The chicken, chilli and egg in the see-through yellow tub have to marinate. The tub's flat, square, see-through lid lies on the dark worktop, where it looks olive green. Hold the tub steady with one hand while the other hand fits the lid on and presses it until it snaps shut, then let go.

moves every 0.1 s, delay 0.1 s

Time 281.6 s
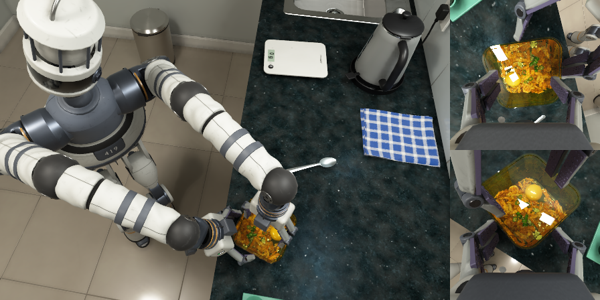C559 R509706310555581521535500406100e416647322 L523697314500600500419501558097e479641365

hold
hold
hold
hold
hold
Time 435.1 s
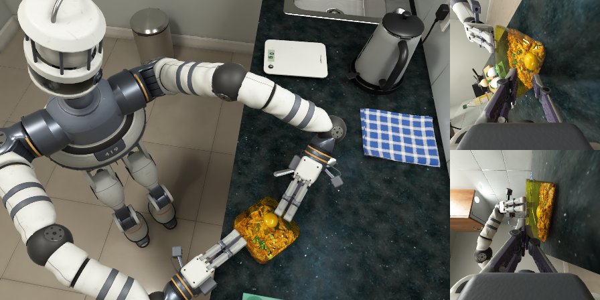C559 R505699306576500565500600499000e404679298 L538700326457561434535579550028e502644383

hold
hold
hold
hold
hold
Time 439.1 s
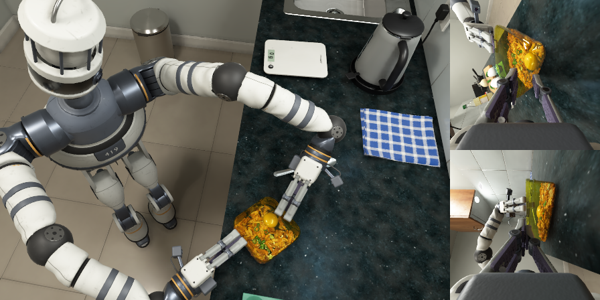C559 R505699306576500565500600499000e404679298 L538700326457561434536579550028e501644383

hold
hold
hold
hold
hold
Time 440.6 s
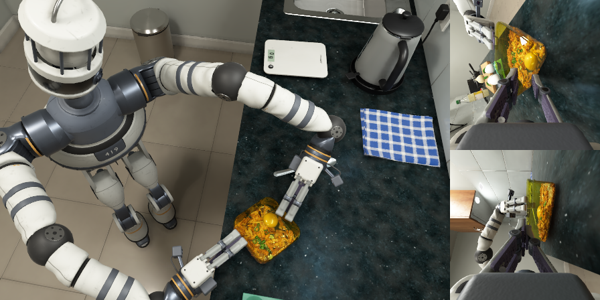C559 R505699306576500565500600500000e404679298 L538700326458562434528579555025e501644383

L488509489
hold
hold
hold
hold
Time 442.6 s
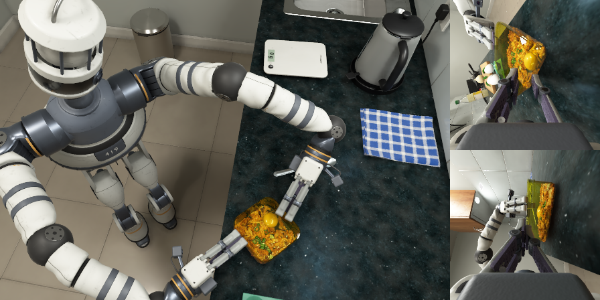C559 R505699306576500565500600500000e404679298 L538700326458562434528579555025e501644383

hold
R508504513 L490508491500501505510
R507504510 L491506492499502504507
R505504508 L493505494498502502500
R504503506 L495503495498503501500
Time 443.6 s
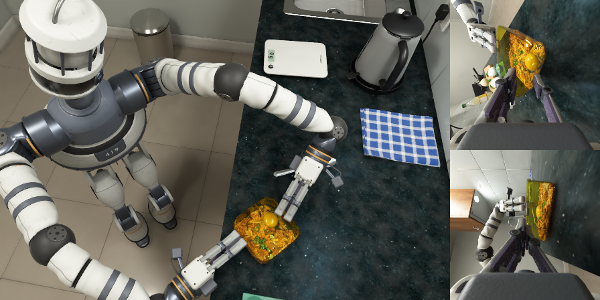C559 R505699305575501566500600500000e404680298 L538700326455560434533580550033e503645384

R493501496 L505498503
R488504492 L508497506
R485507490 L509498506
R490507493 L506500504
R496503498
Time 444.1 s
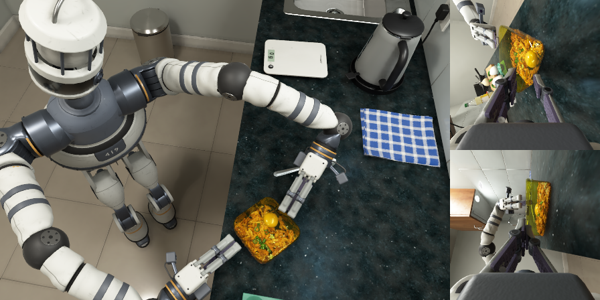C559 R500701302575500566500600500000e400680295 L541698328455559434534580549032e505647386

hold
hold
hold
hold
R500502500
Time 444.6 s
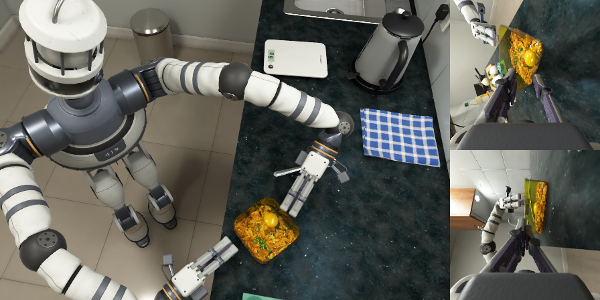C559 R500701302575500566500600500000e400680295 L541698328455559434534581549032e505646386

L501502500
R500502499
hold
hold
R500501500
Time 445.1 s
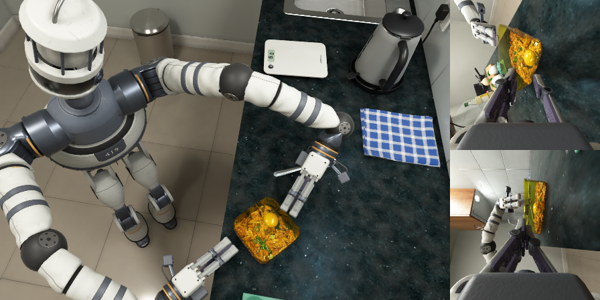C559 R500701302575500566500600500000e401680295 L541698328455559434534581549032e505647386

hold
hold
hold
hold
hold
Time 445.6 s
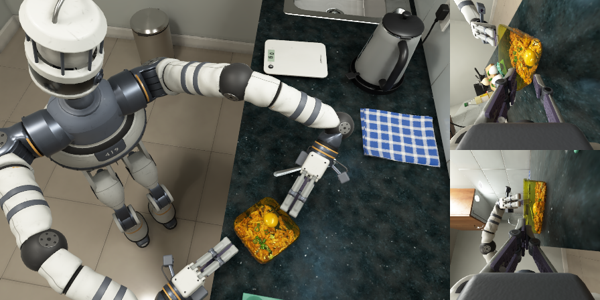C559 R500701302575500566500600500000e401680295 L541698328455559434534581549032e505647386

R500500502 L507487509500502495540
R500500503 L512476517500505490540
R500499504500499500500 L506480519500506487540
R499500504 L496493515501507486540e484479498
R500501503 L489500512501507486540e477476494
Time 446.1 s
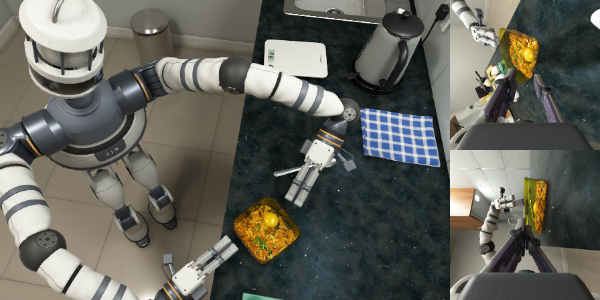C559 R500701303574500567500600500000e400680295 L544692334459565436547575546050e502640388

R500500503 L488500513501508485538
R500500504500499500500 L489501514501508485500
R500498504 L490500514501508485500
R500500503500499500500 L489500513501507486500
R499500503 L489501513501507486500
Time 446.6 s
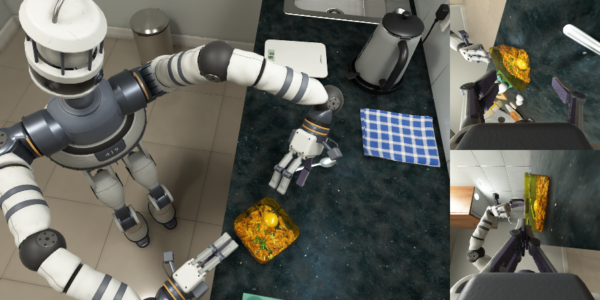C559 R500701305574500568500600500000e400679295 L538692341470575441571559539100e490629387

R499500504500499500500 L488503510501507485500
R500499504 L486506506501507485500
R500500504 L484507503501508486500e472490489
R500500503500499500500 L484508504501508486500e471494485
R500500503 L485507504501507485500e471494488
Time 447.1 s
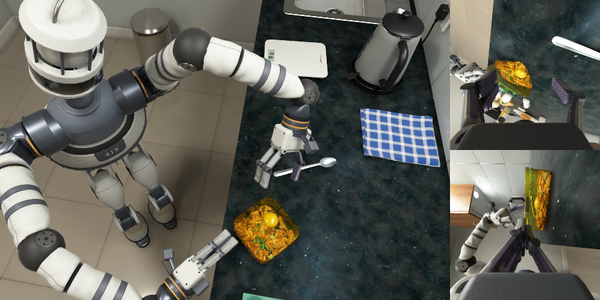C559 R499701307573500568500600500000e400678295 L531694345484581444588537529100e477622384

R500500504 L485508504501507485500e472493494
R500498504 L485507504500507486500e473492498
R500500503500499500500 L484509501501507486500
L483517487501508485500
L483524473501508484500e480502490
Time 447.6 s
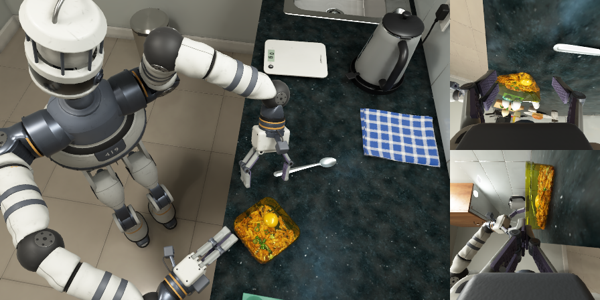C559 R499700308572500570500600500000e400678295 L523698346500584446598512518100e462619381

R501500500 L489521470501505490500e490505489
R503499502 L497510473e497507489
R504500503 L502504480e502507490
R504501502 L502502486e502505494
R503500502 L501500493499500500500e501502498
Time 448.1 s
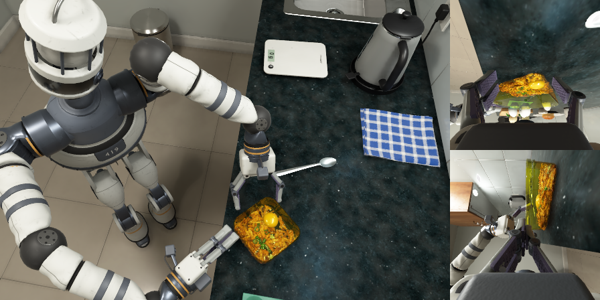C559 R501700309572500570500600500000e401678296 L520706333506584447599500512100e460622376

hold
hold
L500500499
hold
hold
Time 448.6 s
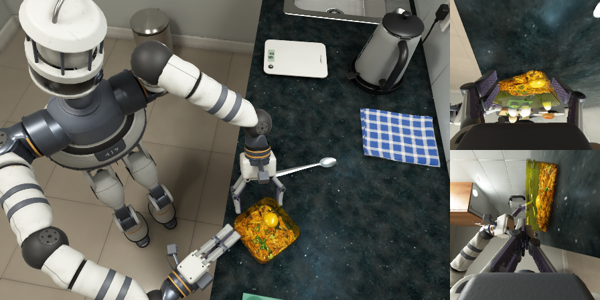C559 R501700310572500570500600500000e402679296 L520706332506584446599500511100e460622376

hold
R500499500 L500499501
hold
hold
hold
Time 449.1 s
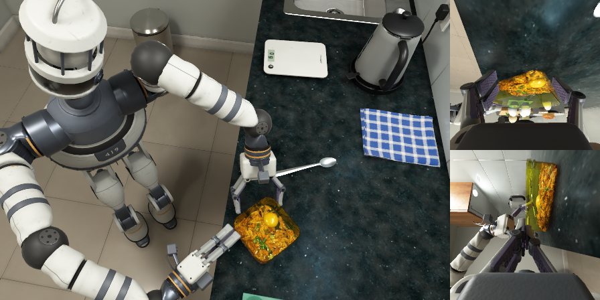C559 R501700310572500570500600500000e402678296 L520705332506584446599500511100e460622376

hold
hold
L500499500
Re497504498
Re494511496
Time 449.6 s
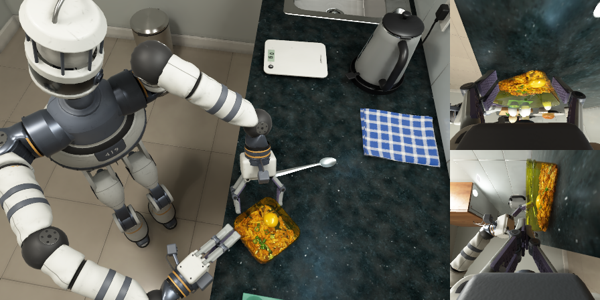C559 R501700310572500570500600500000e401679296 L520705332506584446599500511100e460622376

Re492516496
Re493517497
Re494517498
Re495518499
Re496518500
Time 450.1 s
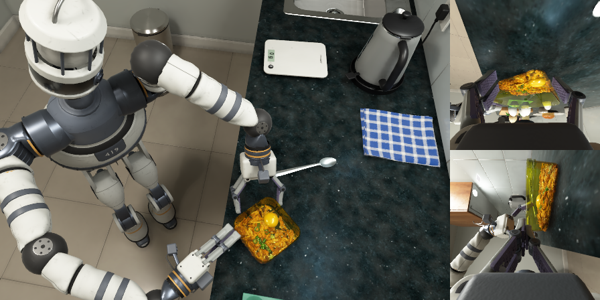C559 R501700310572500570500600500000e398688294 L520705332506584446599500511100e460622376

Re498515502 L500500499
R502500501 L499500498
R503500503500501499500 L499500498500501500500
R502501505500504500500 L500501499500503500500
R501500507500507500500 L502501500500507500500
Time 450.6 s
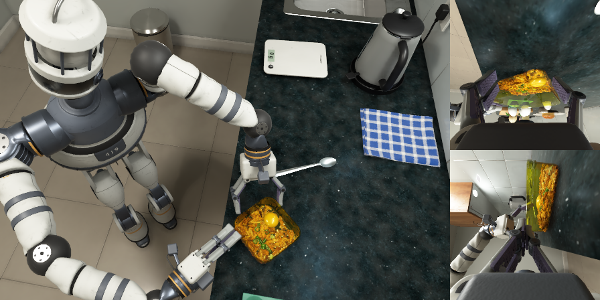C559 R502700310573500569500600500000e396692294 L520705332506584446599500511101e461622376

R500500510500510500500 L505501500500511500500
R500500513501513500500 L507500500500515500500
R500500515501517500500 L508500499500518500500
R500501516500519500500 L508500498500520501500
R501500516500519500500 L509501498500521501500
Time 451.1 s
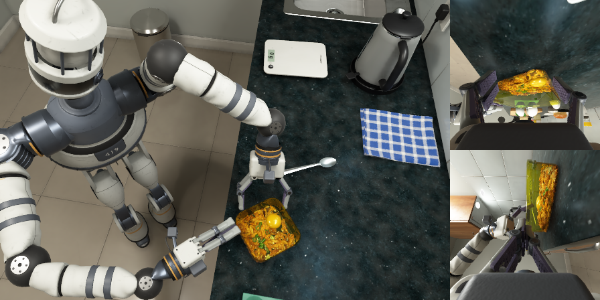C559 R502700315587500550500600500000e383694288 L524705332494584446599500489101e472624378

R503501517500519500500 L509501497500521500500
R505501516500519500500 L509501497500520499500
R506501515500519500500 L509501496499520500500
R507500515500519499500e513518510 L509501495499520500500
R508500515500519499500e519518514 L509501494500521500500
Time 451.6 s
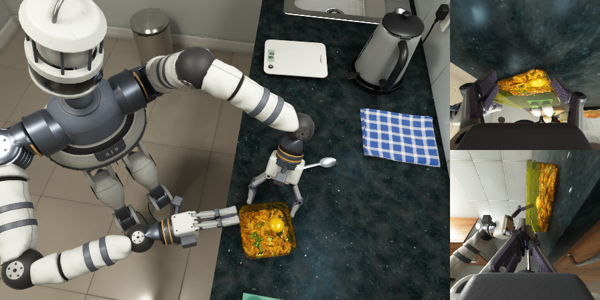C559 R503700323598500517500600500000e383702291 L530705331476584451589500455101e487632379

R509500514501519499500 L508501494500521500500
R509501512501519500500 L508501494500520500500
R509501511500517500500 L506501494499517500500
R509501509500515500500 L505501495499515500500
R508501507500512500500 L503501496499512500500
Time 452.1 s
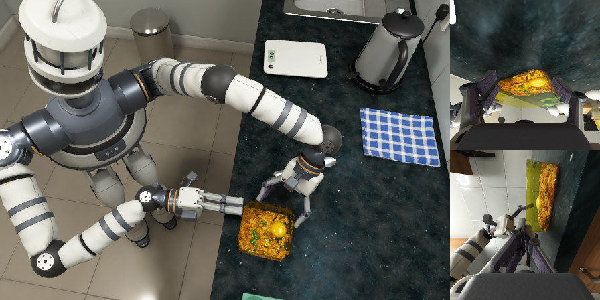C559 R506700329599500486500600500000e396710300 L535705328462584462570500429101e498645378

R505501505500508500500 L502501497500509500500
R499501504 L501501498
R495498503
R495487503 L500500500
R496479502
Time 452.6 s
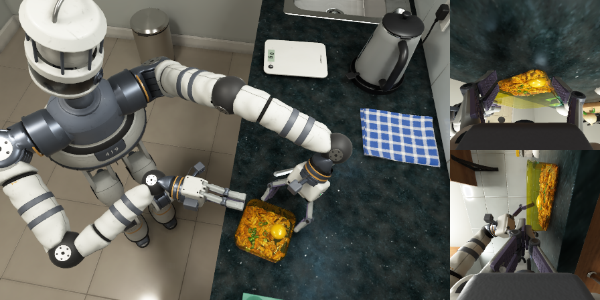C559 R506699331597500476500600500000e399710303 L536705327458584466562500422100e501650378

R498484502
hold
hold
hold
hold
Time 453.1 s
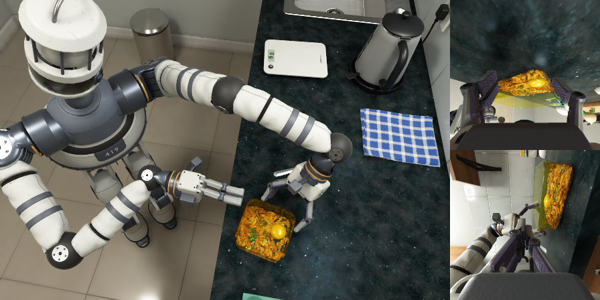C559 R505694332597500476500600500000e400708302 L536705327458584466562500422100e501650378

hold
hold
hold
hold
hold
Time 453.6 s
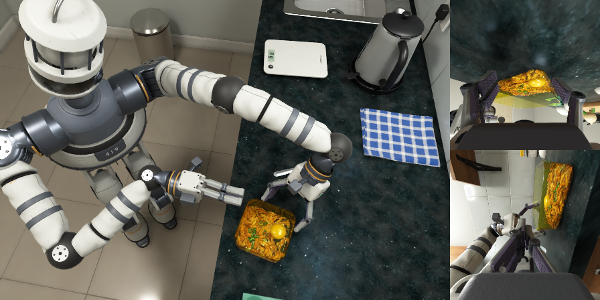C559 R505694332597500476500600500000e400708302 L536705327458584466562500422100e501649378

hold
hold
hold
hold
hold
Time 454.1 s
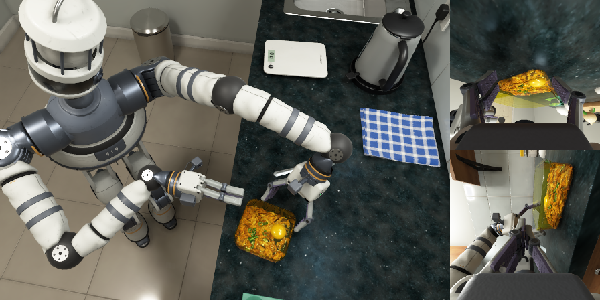C559 R505694332597500476500600500000e400708302 L536705327458584466562500422100e501649378

hold
hold
hold
hold
R509496489502500508500
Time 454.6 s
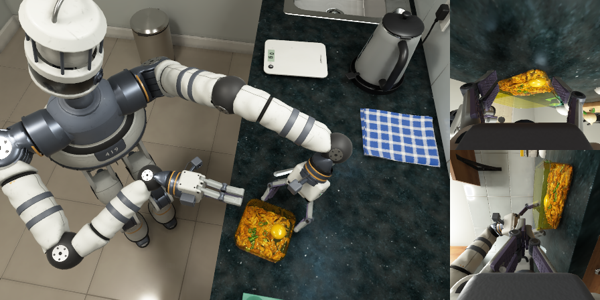C559 R505694332597500476500600500000e400708302 L536705327458584466562500422100e501649378

R517493478503500516500e509467492 L500500499
R523493471504499520500 L499500498
R524499470505499520500
R520501477505499516500 L499500498
R514503484504499513500
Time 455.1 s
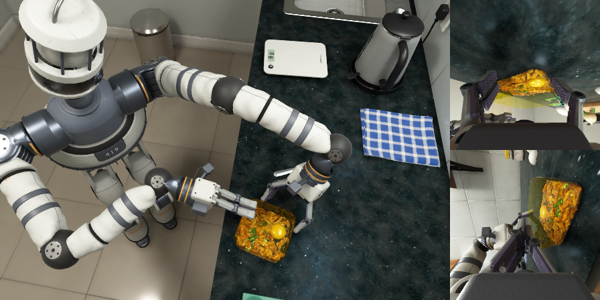C559 R515693320594527478474596506000e405690299 L535705326458584466563500422100e501650378

R510505488503499511500 L499500499
R509505490502499510500 L499499499
R507507493 L499500499
R505508496 L498500499
R502509499
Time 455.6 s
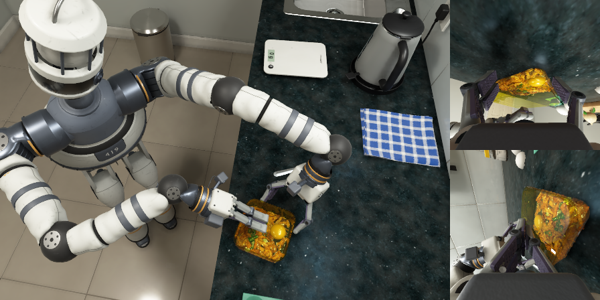C559 R520695315589542480459591509000e408684301 L535705326458584466563500422100e500649377

R501507499 L498500499
R500506500
R500507500
R500509500 L499500499
R500509500501500502500
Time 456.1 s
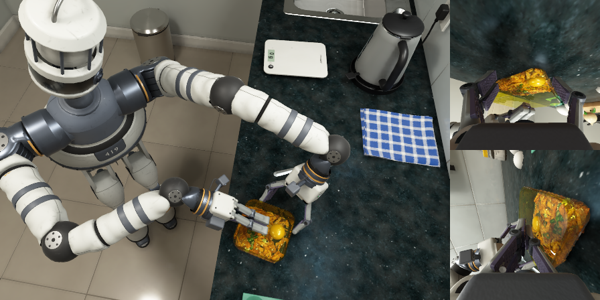C559 R520697315589540480461592508000e407686301 L534705325458584466563500422100e500649377

hold
R501509500
hold
hold
hold
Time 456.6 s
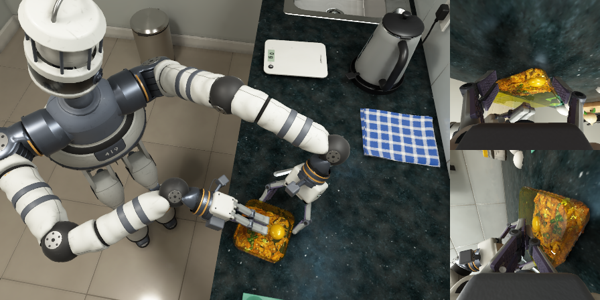C559 R520697315589540480461592508000e407686301 L534705325458584466563500422101e500649377

hold
hold
hold
hold
hold
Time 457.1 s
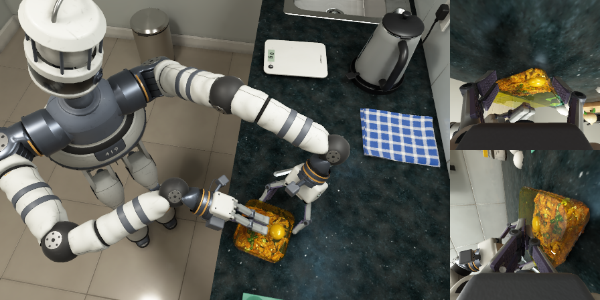C559 R520697315589540480461592508000e407686301 L534705325458584466563500422101e500649377

hold
hold
hold
hold
hold
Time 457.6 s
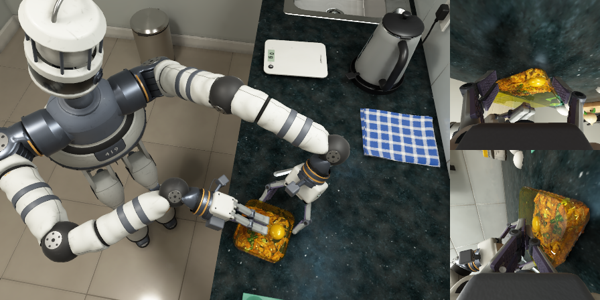C559 R520697315589540480461592508000e407686301 L534705325458584466563500422101e500649377

hold
hold
hold
hold
hold
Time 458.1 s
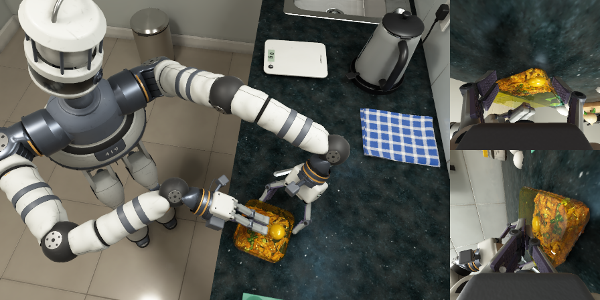C559 R520697315589540480461591508000e407685301 L534705325458584466563500422101e500649377

hold
hold
hold
hold
hold
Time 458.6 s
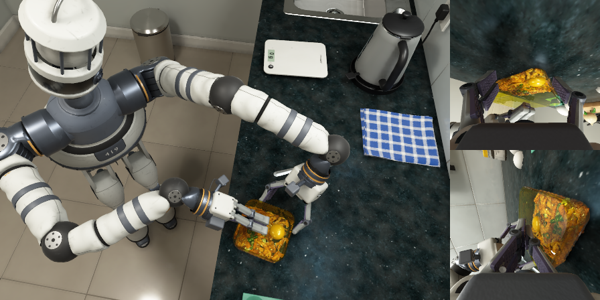C559 R520697315589540480460591508000e407685301 L534705325458584466563500422101e500649377

hold
hold
hold
hold
hold
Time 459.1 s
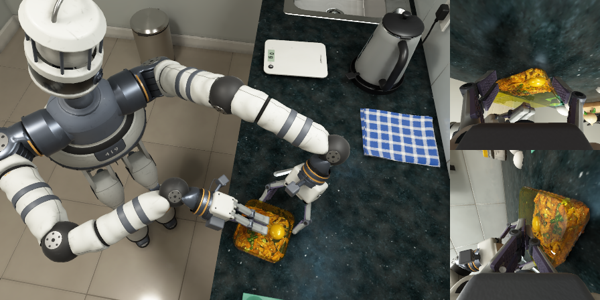C559 R520697315589540480460591508000e407685301 L534705325458584466563500422101e500649377

hold
hold
hold
hold
hold
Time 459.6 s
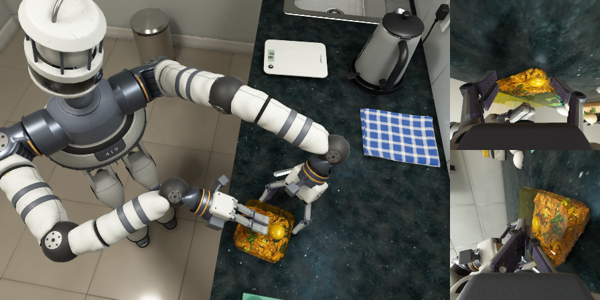C559 R520697315589540480460591508000e407685301 L534705325458584466563500422101e500649377

hold
hold
hold
hold
hold
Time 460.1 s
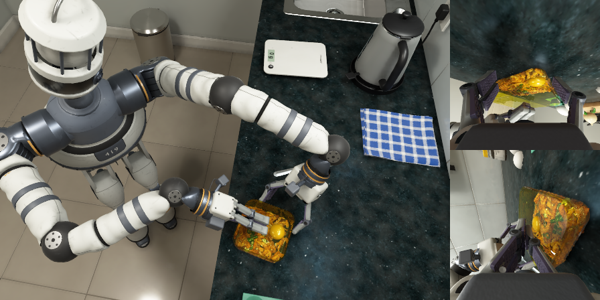C559 R520697315589540480460591508000e407685301 L534705325458584466563500422101e500649377

hold
hold
hold
hold
hold
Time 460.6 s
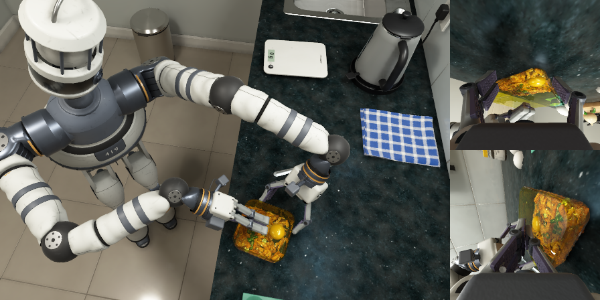C559 R520697315589540480460591508000e407685301 L534705325458584466563500422101e500649377

hold
hold
hold
hold
hold
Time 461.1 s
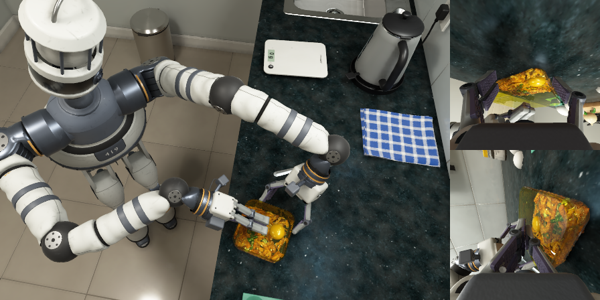C559 R520697315589540480460591508000e407685301 L534705325458584466563500422101e500649377

hold
hold
hold
hold
hold
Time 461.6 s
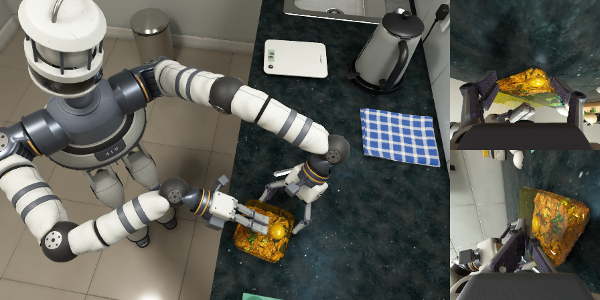C559 R520697315589540480460591508000e407685301 L534705325458584466563500422100e500649377

hold
R501506500 L501500500500501501509
R500502500 L503500502
R499494500e501497500 L508499505
R495484501e499493499 L512498509
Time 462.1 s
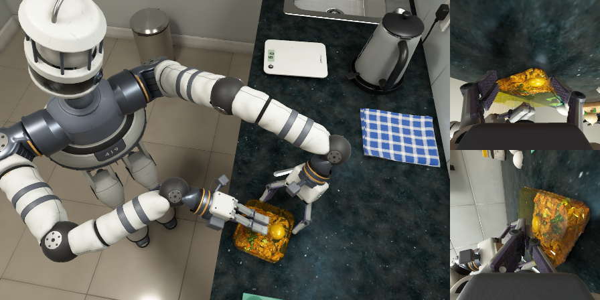C559 R520697315589542480459591509000e408685301 L535705326457584467562501422101e501650378

R485473504 L515495514
R474467506 L515491517
R463470508 L512482520500499500500
R460475508 L507474520
R472486506 L502479514
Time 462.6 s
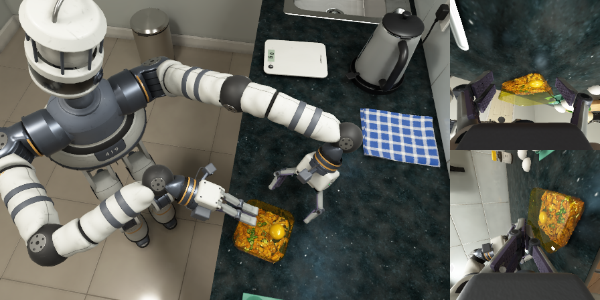C559 R508683318589542480459591509000e400677295 L542699334458584466563500422110e505650384

R489496502
hold
hold
L500500500
hold
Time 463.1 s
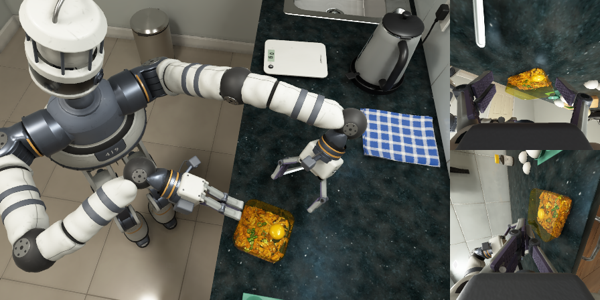C559 R503680319589542480459591509000e399676294 L542695336458584466563500422110e505649385

hold
hold
hold
hold
L500502500
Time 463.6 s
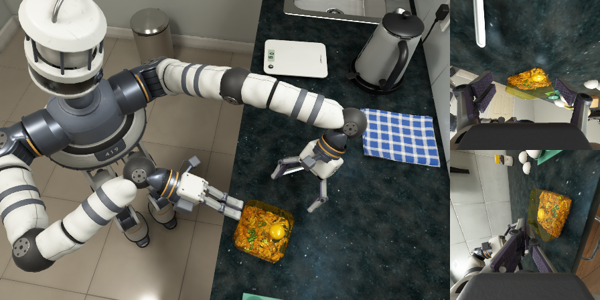C559 R503680319589542480459591509000e399676294 L542695336458584466563500422110e505649385

hold
hold
hold
hold
hold
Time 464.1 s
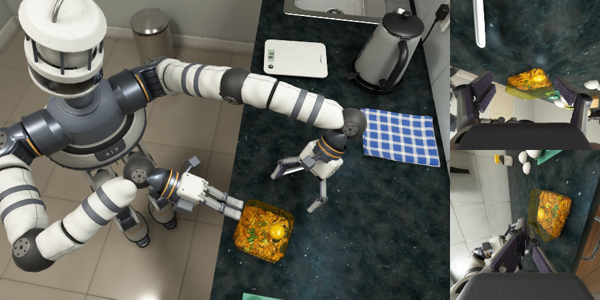C559 R503681319589542480459591509000e399676294 L542695336458584466563500422110e505649385

hold
R486497498500500500540e490503494 L499492509
R472494496500500500540 L498484519
R463492495500500500540 L497479524
R464493494500500500540 L498480524e492482509
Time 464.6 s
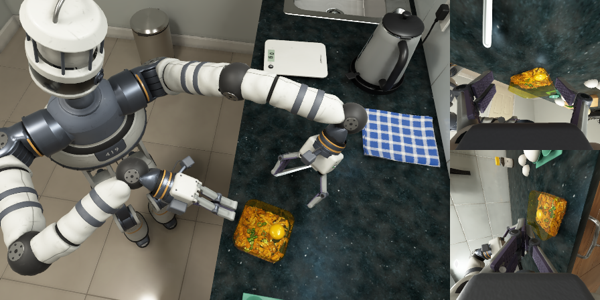C559 R496679318589542480459591509009e392676290 L542691341458584466563500422110e503642388

R465493494500500500540 L499481524
R467493494500500501540 L498482522
R478495497500500501537 L498488514
R492498499 L499495506
hold
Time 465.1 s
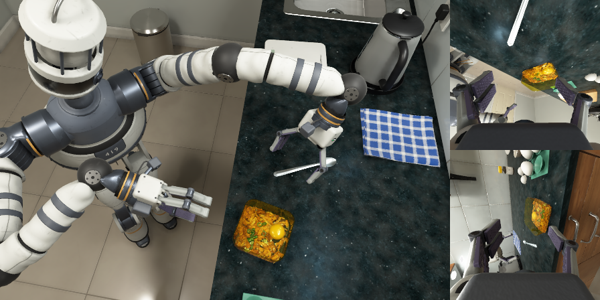C559 R481676315589541480459591509090e381675286 L541683351458584466563500422110e501636391

hold
hold
hold
hold
hold
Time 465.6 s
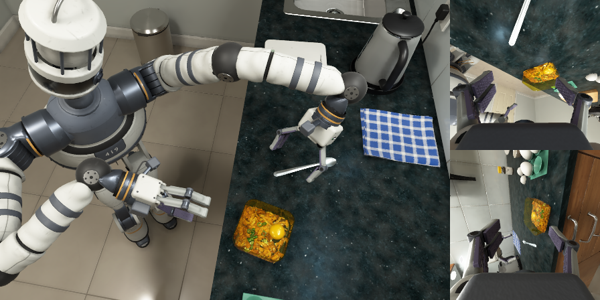C559 R481676315589542480459591509090e381675286 L541683351458584466563500422110e501637391

hold
hold
hold
hold
hold
